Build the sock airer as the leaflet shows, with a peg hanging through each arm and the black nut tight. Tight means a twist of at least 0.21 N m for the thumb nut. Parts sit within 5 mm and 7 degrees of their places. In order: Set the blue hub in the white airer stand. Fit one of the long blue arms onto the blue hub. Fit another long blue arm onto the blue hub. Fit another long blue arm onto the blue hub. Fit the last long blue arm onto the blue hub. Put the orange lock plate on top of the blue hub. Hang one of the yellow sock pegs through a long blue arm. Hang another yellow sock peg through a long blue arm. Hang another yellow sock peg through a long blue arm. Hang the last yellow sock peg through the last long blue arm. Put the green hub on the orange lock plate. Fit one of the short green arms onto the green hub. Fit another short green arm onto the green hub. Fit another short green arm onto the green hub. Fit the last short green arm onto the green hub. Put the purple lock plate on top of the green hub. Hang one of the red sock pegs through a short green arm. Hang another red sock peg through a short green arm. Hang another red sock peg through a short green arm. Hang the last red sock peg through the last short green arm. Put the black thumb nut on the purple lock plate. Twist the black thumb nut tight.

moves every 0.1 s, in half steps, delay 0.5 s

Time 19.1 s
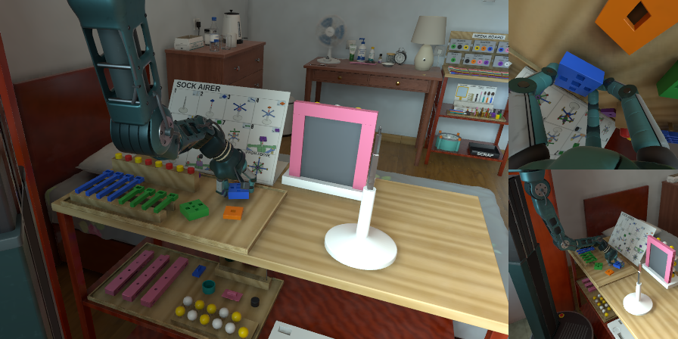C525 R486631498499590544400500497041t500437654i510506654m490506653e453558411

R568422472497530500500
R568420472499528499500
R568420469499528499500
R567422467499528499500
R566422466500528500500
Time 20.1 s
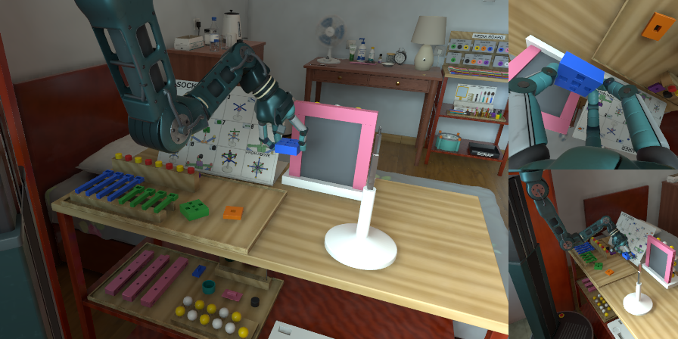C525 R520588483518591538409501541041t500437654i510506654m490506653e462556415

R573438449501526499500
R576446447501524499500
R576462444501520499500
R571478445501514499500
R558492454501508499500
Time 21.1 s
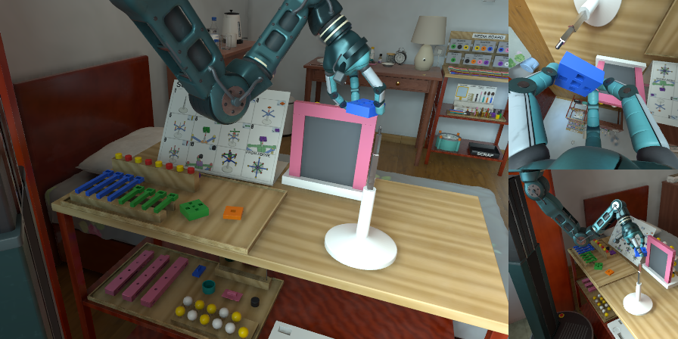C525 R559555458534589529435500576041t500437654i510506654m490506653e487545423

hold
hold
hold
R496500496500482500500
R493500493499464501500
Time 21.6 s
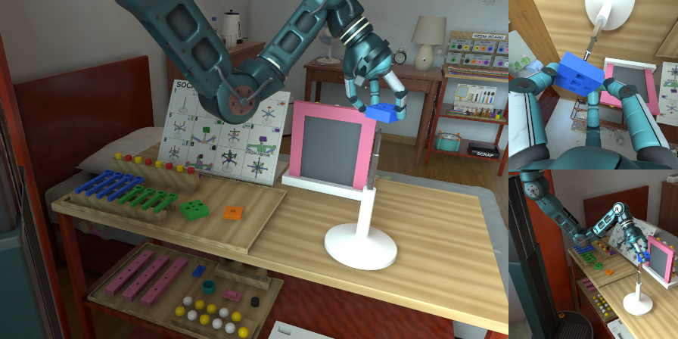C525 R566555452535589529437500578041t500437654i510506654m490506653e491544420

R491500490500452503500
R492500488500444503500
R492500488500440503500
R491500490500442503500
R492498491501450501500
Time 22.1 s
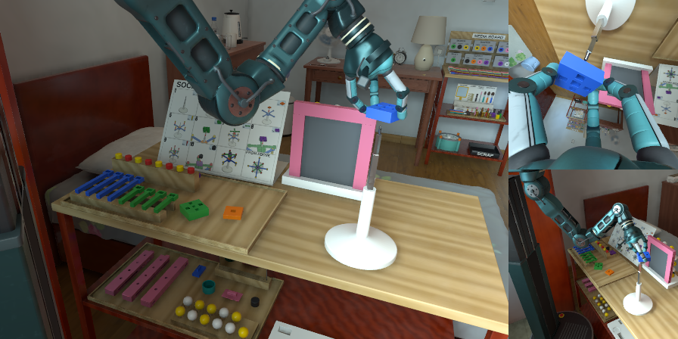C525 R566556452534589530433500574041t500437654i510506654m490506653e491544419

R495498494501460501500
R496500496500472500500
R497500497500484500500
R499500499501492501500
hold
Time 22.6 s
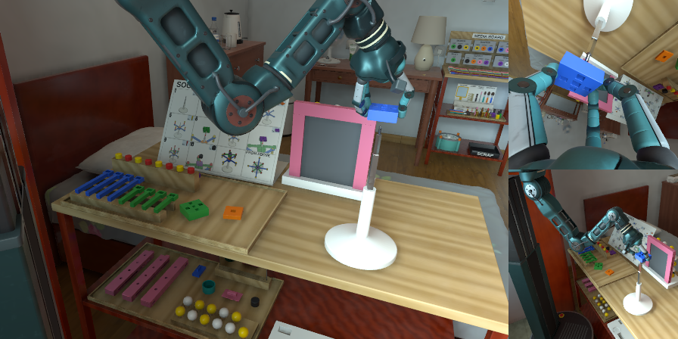C525 R563556449510590542404498528041t500437654i510506654m490506653e492546412

R500500500500500500500
hold
R499500501
hold
hold
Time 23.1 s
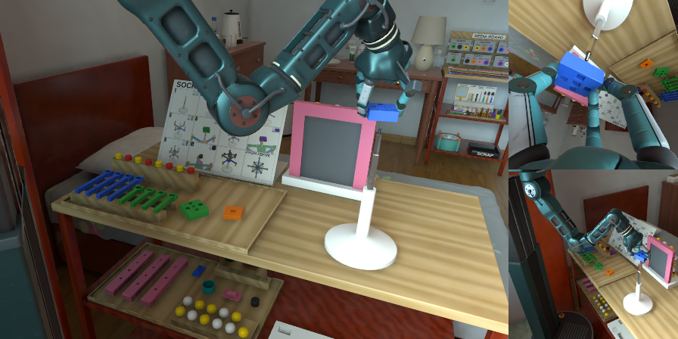C525 R562556448501590544400497509041t500437654i510506654m490506653e495545409

hold
R499502490
R498506483
R497510481500502500500
R500510484
R499508490
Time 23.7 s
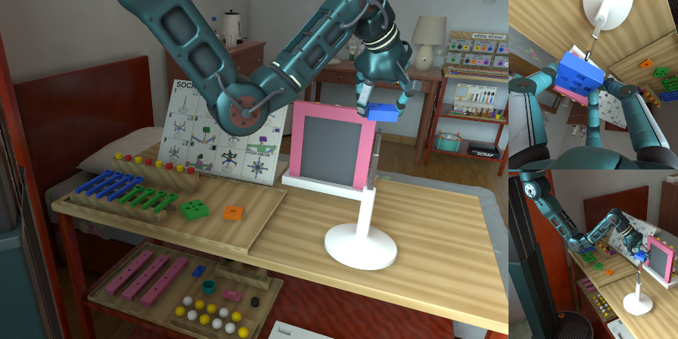C525 R562556449502590544401497510041t500437654i510506654m490506653e495545409

R499508496
R499518499
R500530500
R500532500
R500530500
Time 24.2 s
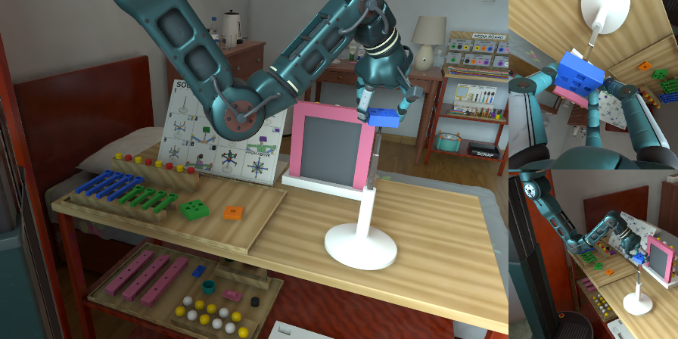C525 R561558445502590544401497511041t500437654i510506654m490506653e493546407

R500536500
R500544500
R500544500
R500536500
R500530500
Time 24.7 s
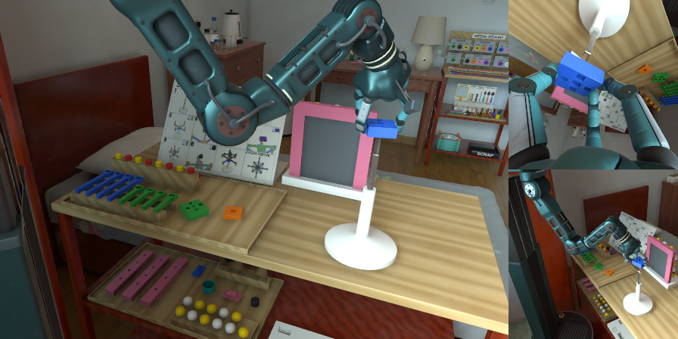C525 R561564445502590544401497510041t500437654i510506654m490506653e491548405

R499526499
R499516499
R500506500
hold
hold
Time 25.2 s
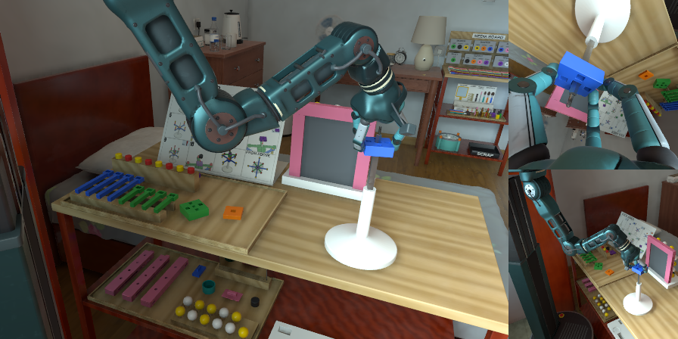C525 R561574445502590544401497510041t500437654i510506654m490506653e486551404

R500520500
R500542500
R500560500
R500564500
R500558500
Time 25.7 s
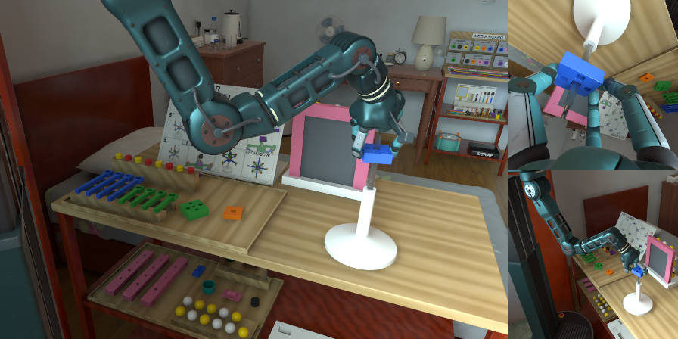C525 R561577444502590544401497510041t500437654i510506654m490506653e485552404

R500544500
R500530500
R499518499
R499508499
R500502500
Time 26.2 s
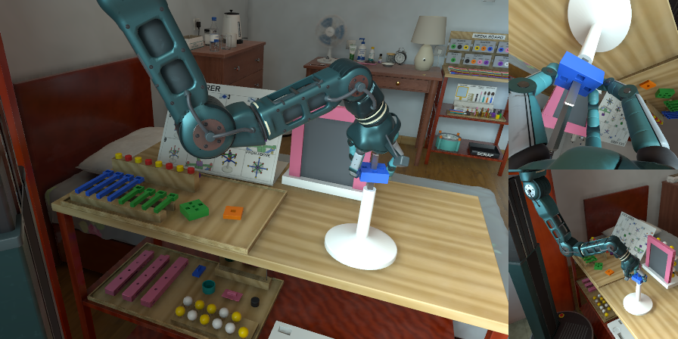C525 R561589445502590544401497510041t500437654i510506654m490506653e482553403

hold
hold
Rt500491499
Rt500488498
Rt500486497i496497498m506497497
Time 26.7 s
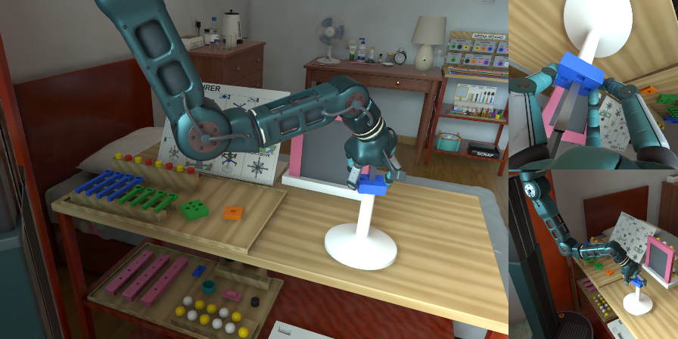C525 R561596444502590544401497510041t500437654i510506653m490506653e480554402

Rt500491499i499498499m502498499
Rt500497500i498499498m503498498
Rt500499501
Rt500498501
Rt500497500
Rt500495499
Rt500494499i497498499
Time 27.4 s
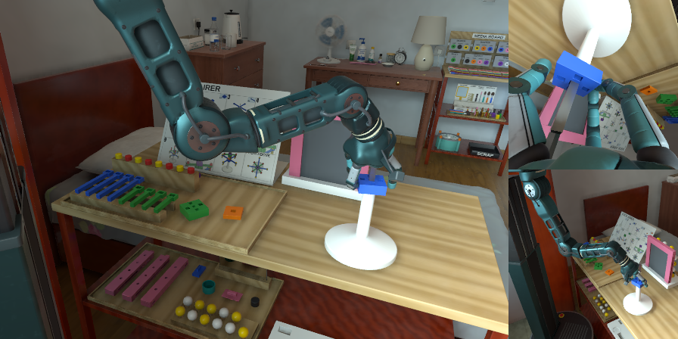C525 R561596445502590544401497510046t500422652i508504652m493504651e480554402

hold
Rt500495499
hold
R500498500
R497494500
R497484500t500501500
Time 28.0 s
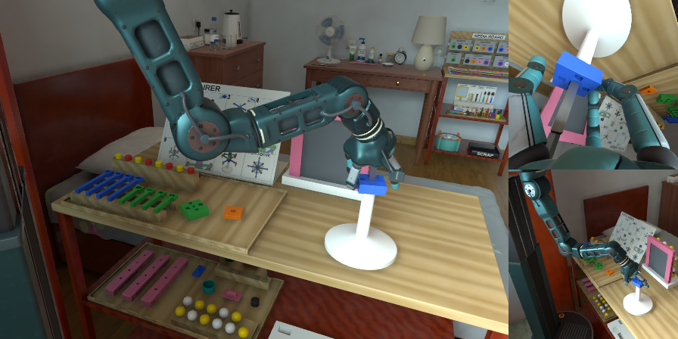C525 R561596445502590544401497510052t500415652i508505652m493504651e480554402

R500470500t500503501i498499499
R500446500t500504501
R500426500t500504501
R500416500
R501414501
R500414500
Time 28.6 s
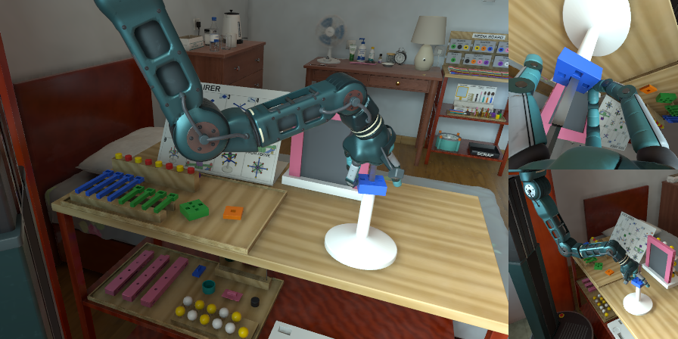C525 R560594444502590544401497511053t500412651i507504652m493504651e479554402

R500416500
R500428500
R500446500
R500470500
hold
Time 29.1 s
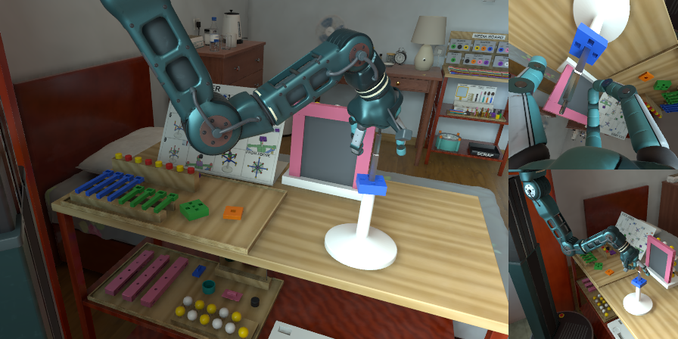C525 R560574445503590544401498511050t500416652i507504652m493504651e484552404

hold
hold
R483498517t500518501i513508501m486508502
R465496536499496499500t500523501
R446500551497492497500t500522499
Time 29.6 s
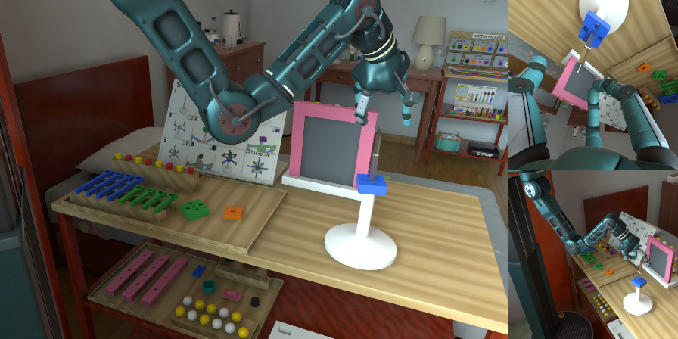C525 R560559445502590544401497511050t500416652i507504652m493504651e491548406

R433504560496488496500t500516499i505503500
R420512563495482491500t500514500m498501500
R412520564494474490500t500512500
R407528558492470488500t500512500
R405534552491466487500t500512500
R404538545491464487500t500512500
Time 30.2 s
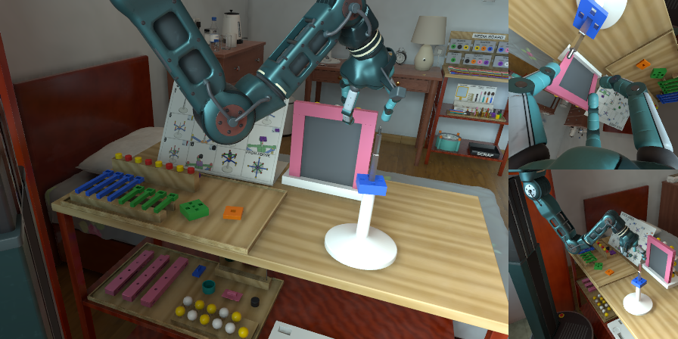C525 R554559451502590543400498508053t500438653i519511653m481511653e488549409

R404542539492464488500t500513500
R403546532492466488500t500513500
R400546529491466490500t500503499i496498498m504498498
R401546527491464490500t500507496i488493494m512493494
R401546524492464491500t500503499i498499499m502499499
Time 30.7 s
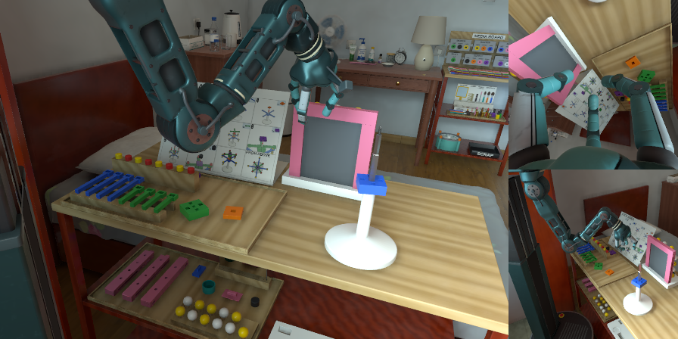C525 R530565467502593537402508484042t500459653i520512652m480512653e472555411

R398546521492466491500t500510498i494496497m506496497
R397546519492466491500t500514496i488493494m512493494
R398544518492464494500t500498502i507504503m493504503
R397544516492464494500i511506505
R397542516492464494500m488507505
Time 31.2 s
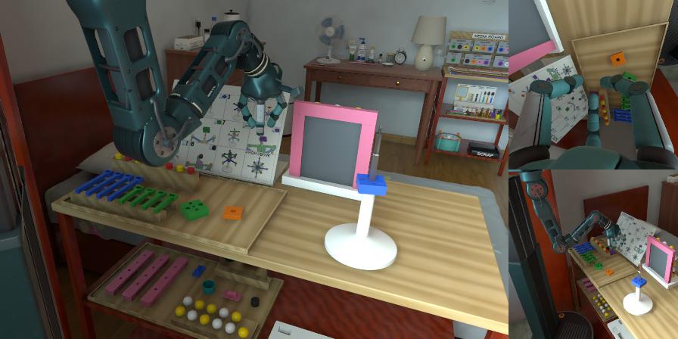C525 R504577476502596529414516452026t500474651i516509650m484509650e456559404

R395542518490466495500
R397540519492466497500
R397538519492466497500
R395538521492464497500
R397540522492464497500
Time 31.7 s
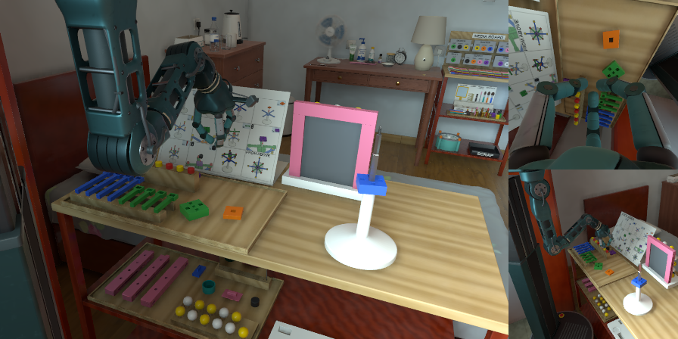C525 R476589481502598521436518426021t500479652i516509651m484509651e449560395

R398540524492466499500
R398540526492466499500
R398540529492466499500
R399542531492466499500
R402544534493468501500
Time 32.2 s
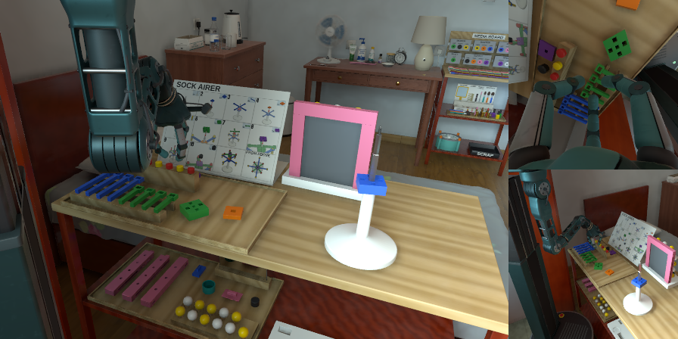C525 R448600485502599513464513408031t500476653i520512652m480512652e448560398

R404544534493472501500
R412544533494478502500
R419542532496482501500
R436536527499490501500
R453526523500496503500
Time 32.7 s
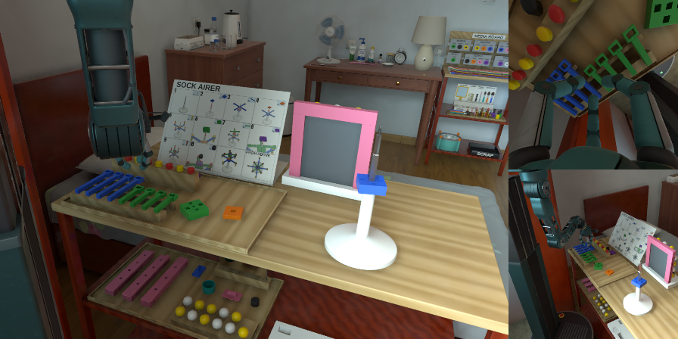C525 R420612493501600505495505400031t500476653i520512652m480512652e442558410

R472518514
R484508506
R494504502500498500500
R499500501
R500500500500500500500
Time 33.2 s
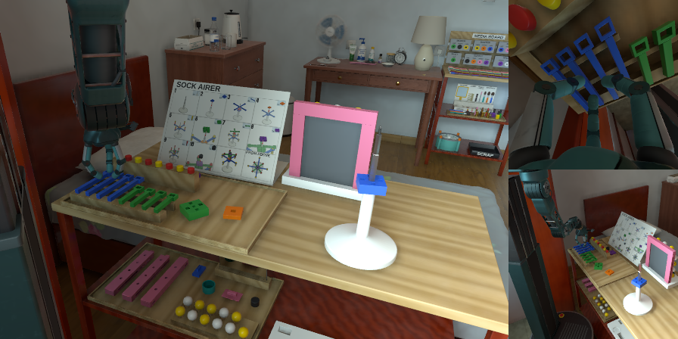C525 R398623501501600500514500401031t500476653i520512652m480512652e430551427

hold
hold
hold
hold
hold
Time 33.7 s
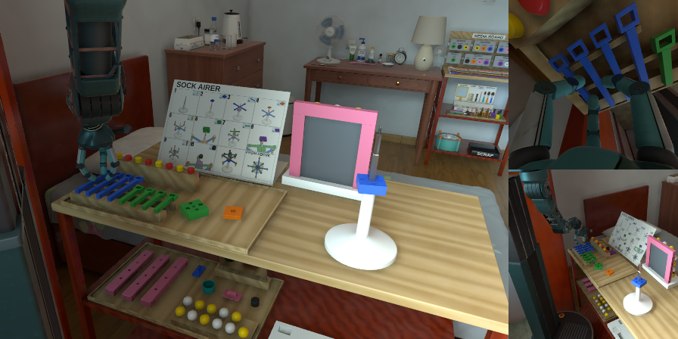C525 R393626503500600500516500401031t500476653i520512652m480512652e427548431

hold
hold
R504504499
R506508498
R504516499
R503522500
R500520500
R500516500
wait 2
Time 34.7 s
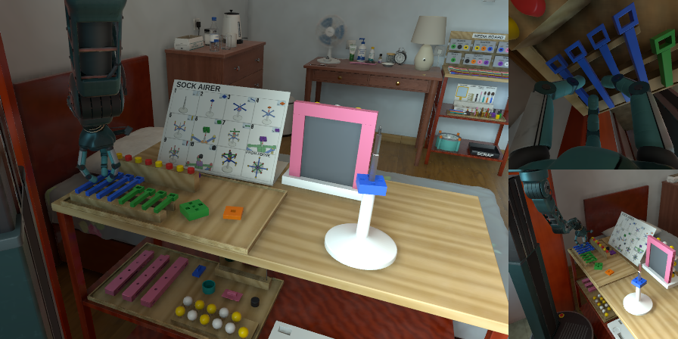C525 R394627503500600500515500401031t500476653i520512652m480512652e427548431

R501504499501500499500t500503500i498499500m501499501
Rt500505500i496498500m503498501
Rt500505500
Rt500505500i496498500m504498500
Rt500504500i496498500m504498500
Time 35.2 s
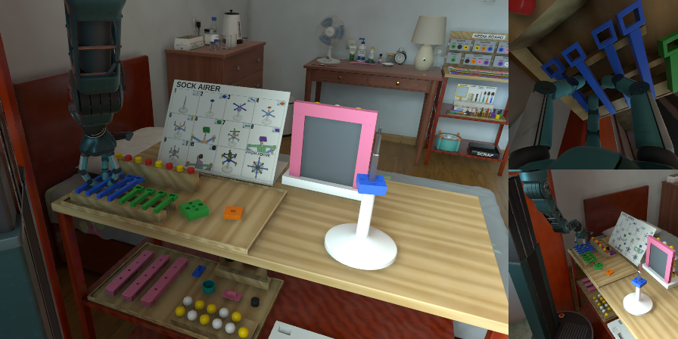C525 R394630503500600500515500401030t500476653i520512652m480511652e427547433

Ri496498500m504498500
Rt500501500i499500500m504498501
Rt500505498i494497497m504498498
Rt500510495i488493493m510494494
Rt500513493i484490490m513492492
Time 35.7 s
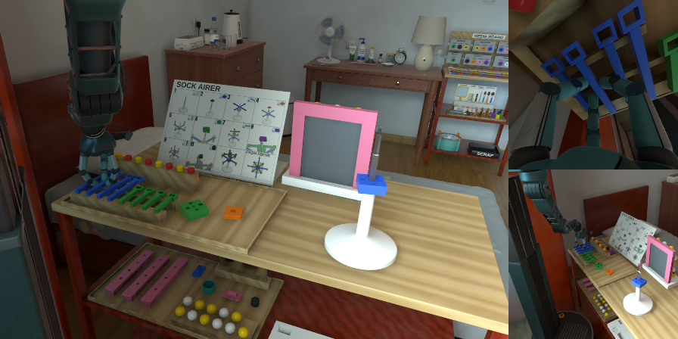C525 R394630503500600501516501401022t500482653i517510652m482510652e427547432

R501500501500500500500
R500490500i483490491m509495495
R501476499t500508496
R512458495t500509496i483490491m510495495
R528446486500502500500
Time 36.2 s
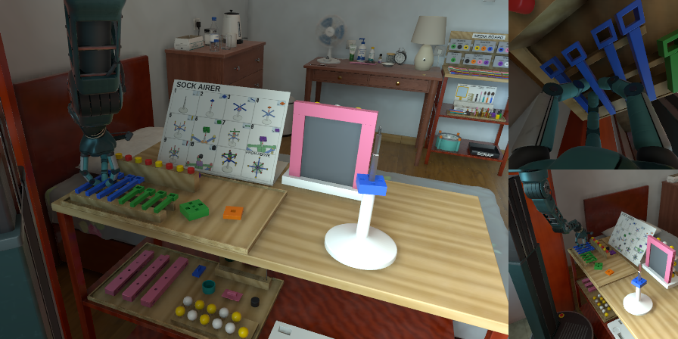C525 R394631503500600500516500401014t500486652i515509652m487508651e427547432

R558440472500506500500
R586442458499510501500
R601446448499514501500
R605450444500520503500t500506497i484491492m507496496
R604452443499528501500i485491492m506497496
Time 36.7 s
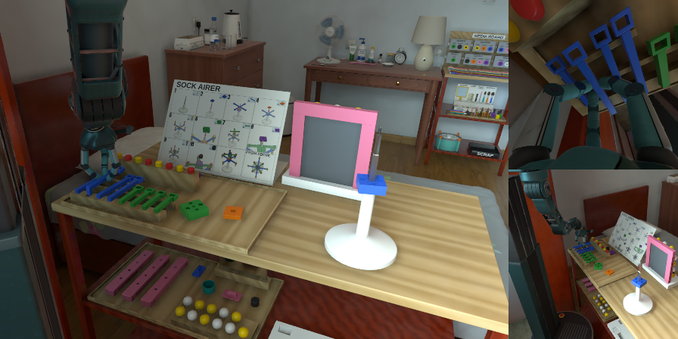C525 R396624502500600501515501401009t500490650i516509652m490505649e428549430

R603454441497532503500t500505497i485492492
R603456441497536503500i486492493m505497497
R603460438497538503500
R604460437499542501500t500506497i485491492
R603462435499546501500t500507497i484491491m507496496
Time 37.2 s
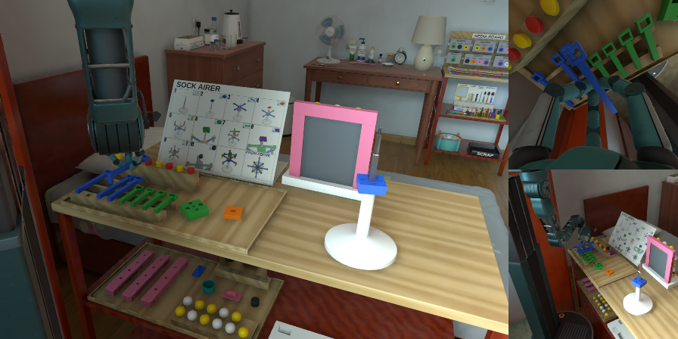C525 R419609490498600501502501400009t500490650i516509653m491505649e442558412

R603464435496550501500
R605466434496552501500
R606470433497556500500t500506497m506496496
R606472433497558500500t500505497i485492492m505497497
R606476436496562501500i486492493
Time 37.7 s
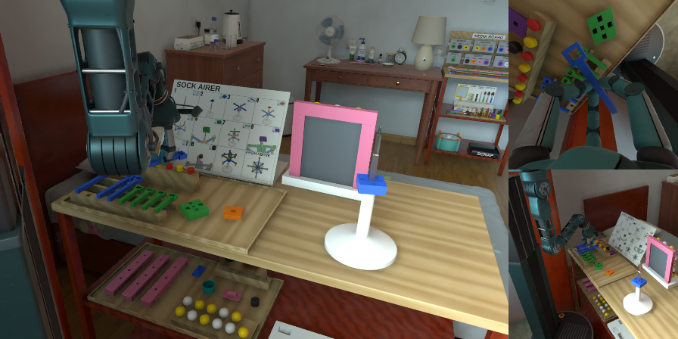C525 R447598473495600502468500405010t500490650i516509653m491505649e449560395

R609480436496564501500i487492493m504498497
R613484440494568500500m505497497
R615486443493570501500i485492492
R618490446493574501500t500507496i484491491m507496496
R619492451493578501500i483490491m508496496
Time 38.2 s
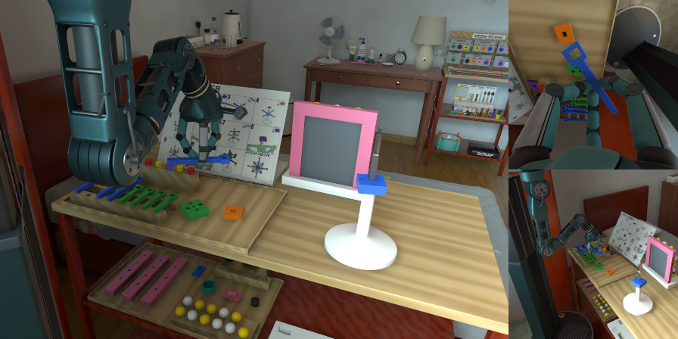C525 R474589456493600503426497432010t500490650i516509653m491505649e447560386

R622496454492580499500
R624498457492584499500t500507496i482490490m508495495
R623500461490584501500
R621500465491586502500
R621502471490584501500i483490491
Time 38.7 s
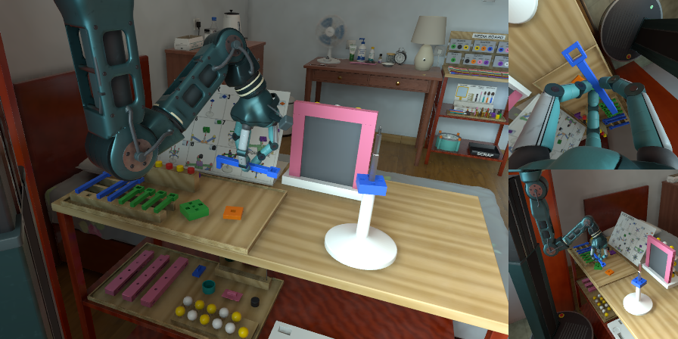C525 R503585440492600503401492490009t500490650i516509653m491505649e450560394

R621502473492578499500
R615502476492566499500
R608502477494552500500
R588502481496532498500
R566502487499516499500
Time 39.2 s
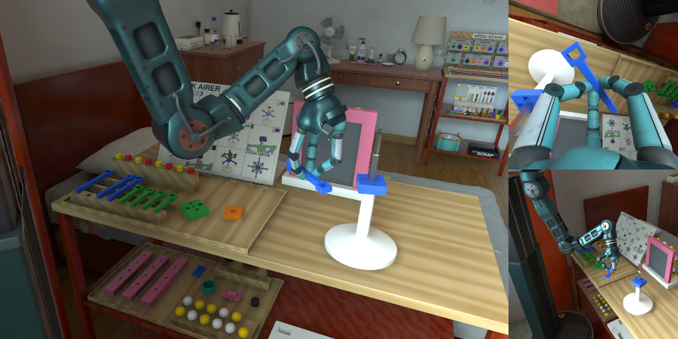C525 R535585429491600503422492562009t500490650i516509653m491505649e472556407

R542502493
R523500499499502499500
R508498501
R503498500
hold
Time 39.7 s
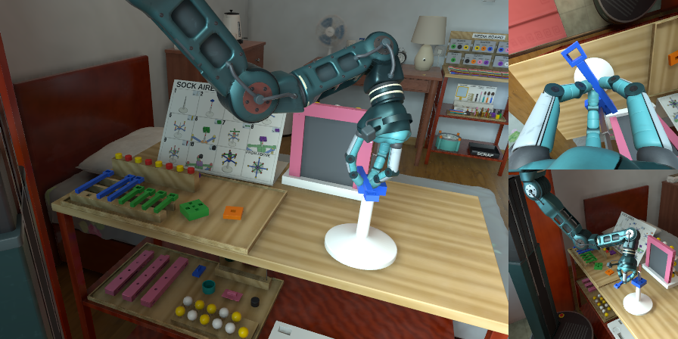C525 R562586423491600501460495591009t500490650i516509653m491505649e499541414

hold
hold
R501504499503504500500
R502506496504506499500
R502504496504506499500
hold
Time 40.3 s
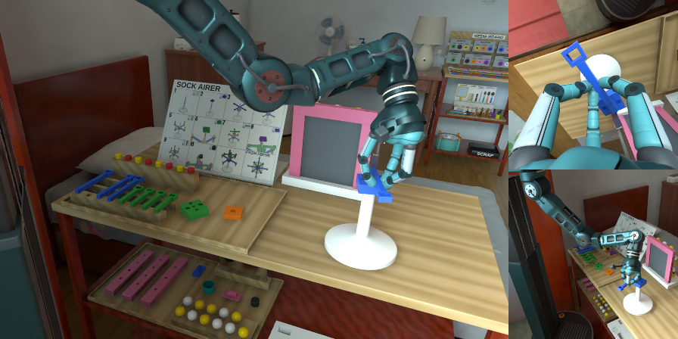C525 R567586423491600501461496592009t500490650i516509653m491505649e504536415

R500506500
R500510500
R500508500
R501504499
R504502499
R504500499
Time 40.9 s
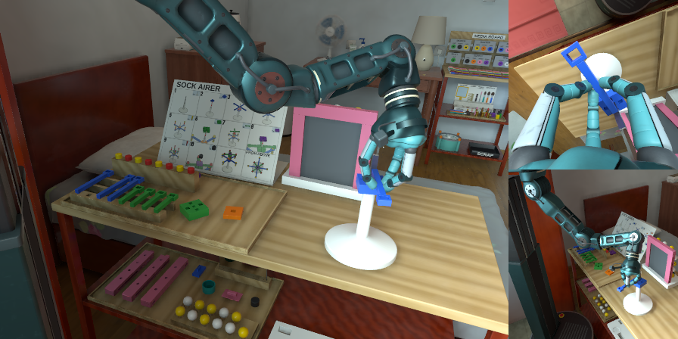C525 R567587422492600504465494593009t500490650i516509653m491505649e504537413

R501500499
R500502500
R499508501
R499510501
R499508501
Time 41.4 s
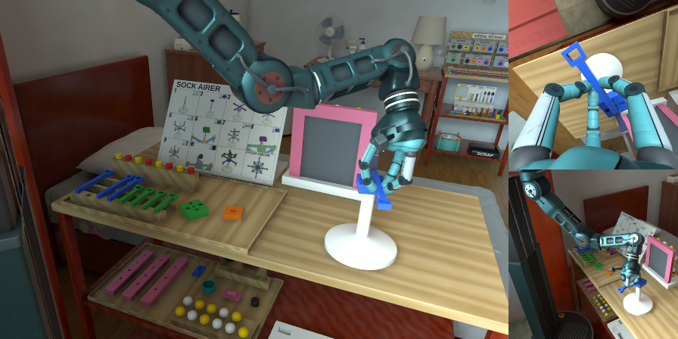C525 R568589422492600504465494593009t500490650i516509653m491505649e504536413

hold
hold
hold
R500506500
R500512500
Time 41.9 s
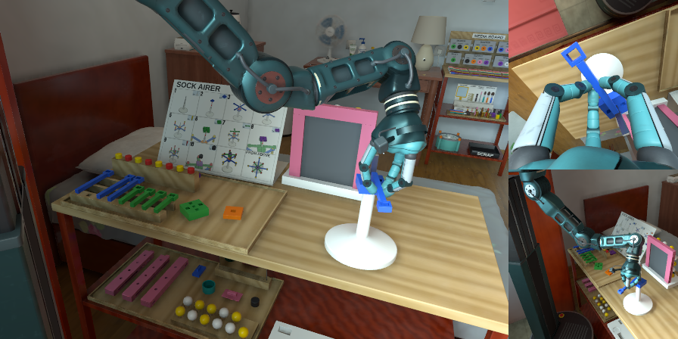C525 R568590422492600504465494593009t500490650i516509653m492505649e504536413

R500512500
R500508500
R500504500
hold
hold
Ri482490490
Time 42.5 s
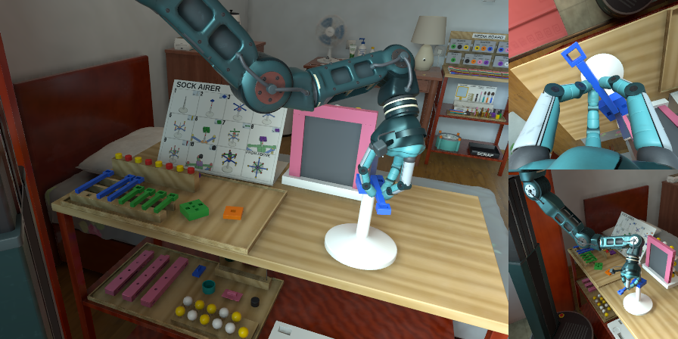C525 R568592422492600504465494593009t500490650i516509653m492505649e504537413

Rt500502498i487493493m503498498
Rt500493501i497498497m495503502
Rt500487503i504502500m489507504
Rt500487503i505503500m488507504
Rt500490502m490506503
Rt500497500i502501500m496502501
hold
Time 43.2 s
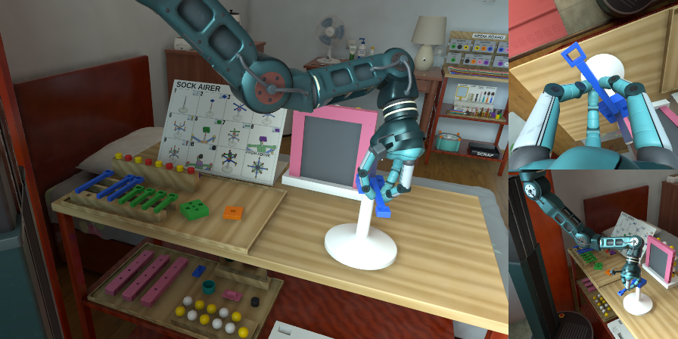C525 R568593422492600504465494593009t500490650i516509653m491505649e504537413

R500498500t500501500
R500486500t500501500
R500470500
R500448500
R500432500
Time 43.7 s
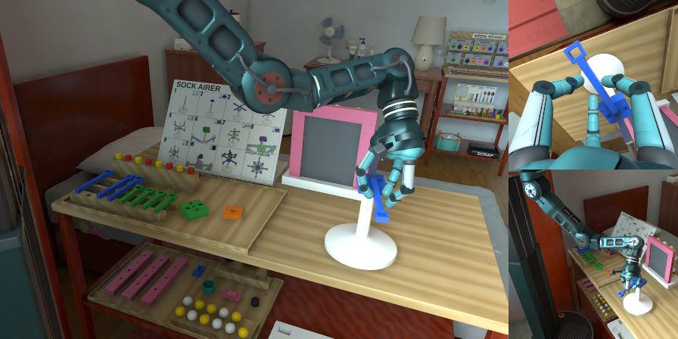C525 R568593422492600504465494593032t500475652i521512652m479512653e504537413

R500432500
R500444500
R500468500
hold
R500500500
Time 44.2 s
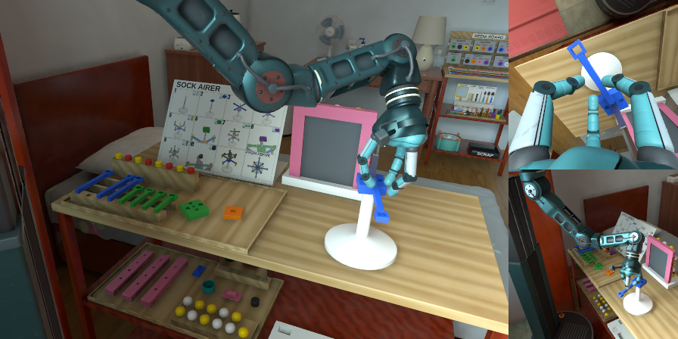C525 R568584422492600504465494593031t500476652i521512652m479512653e505536414

hold
hold
R500510500e500510500
R500526500e500528500
R500540500e500542500
R500544500e500544500
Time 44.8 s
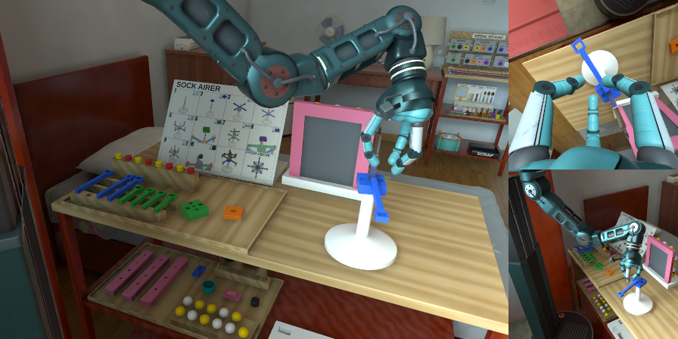C525 R568575422492600504465494593031t500476652i521512652m479512653e506534414

R500538500e500538500
R500522500e500524500
hold
hold
hold
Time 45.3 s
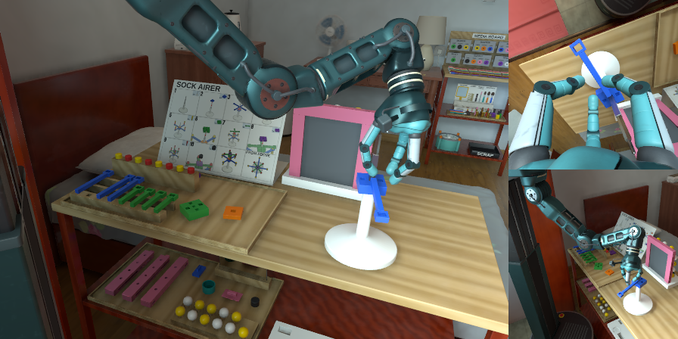C525 R568581422492600504465494593031t500476652i521512652m479512653e506539414

hold
R487506477500496500500
R469508453501492499500
R443512441501484499500
R418512447500472497500
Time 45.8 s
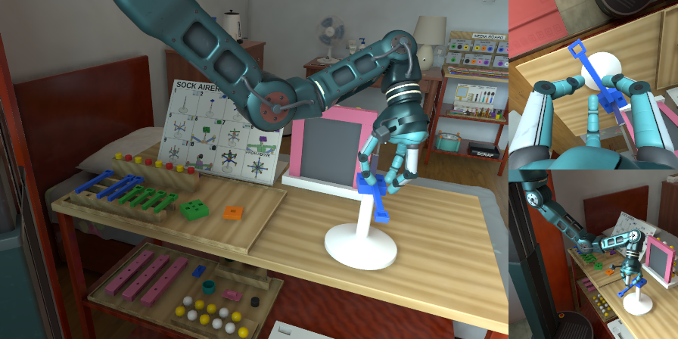C525 R568585422492600504465494593031t500476652i521512652m479512653e507545414

R395510478499456496500
R382508514500442494500
R380506545500432494500
R386504564500428494500
R391504573500426494500
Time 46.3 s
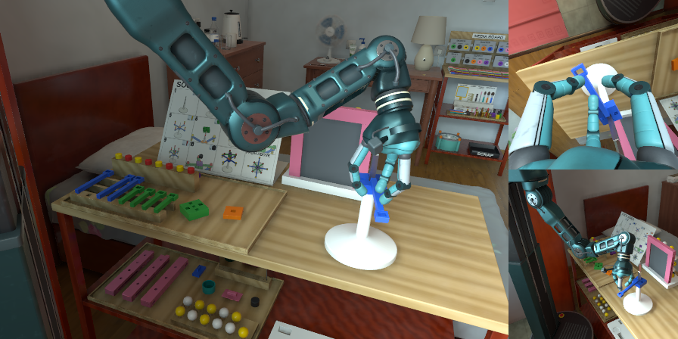C525 R559587413493600504456493590031t500476652i521512652m479512653e500552409

R395504574500428494500
R395504577500430494500
R395506580502430496500
R396508581503432497500
R395508580503434497500
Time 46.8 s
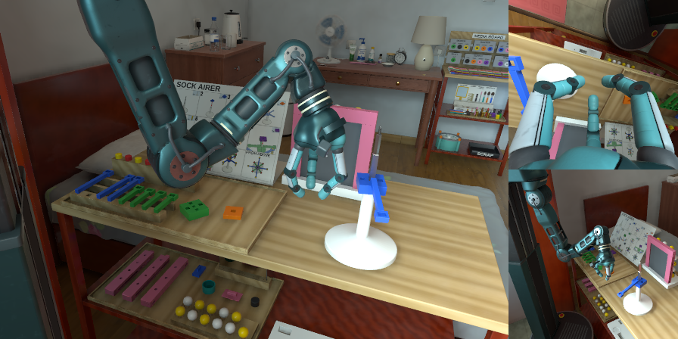C525 R528589421498600500414498551031t500476652i521512652m479512653e470567403

R393510578503436497500
R392512577503438497500
R391514576504440499500
R389516574504442499500
R388520570503444500500
